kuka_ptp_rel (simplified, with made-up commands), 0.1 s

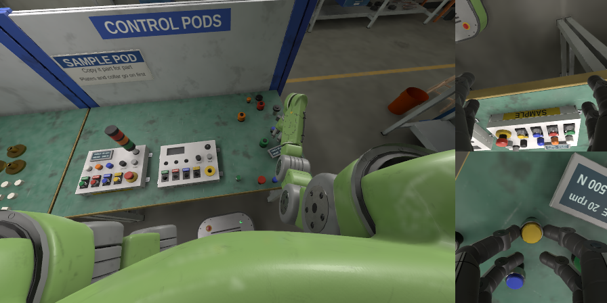R joints 23 13 30 58 136 125 -15, 528 -389 34, 0 0 -100, -61 79 0, 24, tips 19 -19 147, 18 21 147, -18 18 146, -18 -17 146. L joints 91 -13 59 68 96 -165 -113, 151 575 124, 31 -9 -95, 28 96 0, 126, tips 18 74 147, 18 -74 147, -18 -74 147, -18 74 147. Torso joints 740. Base. Head -10 62. Camera 96 -11 767, 46 -8 -88, -18 -98 0

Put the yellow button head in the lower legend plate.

R: GRIP(6.2)
R: SET_thumb({thumb_x 0.0, thumb_y 12.3, thumb_z -6.8})
R: SET_index({index_x 0.0, index_y -16.9, index_z -10.7})
R: SET_middle({middle_x 0.0, middle_y -16.1, middle_z -10.3})
R: SET_ring({ring_x 0.0, ring_y 15.5, ring_z -10.2})
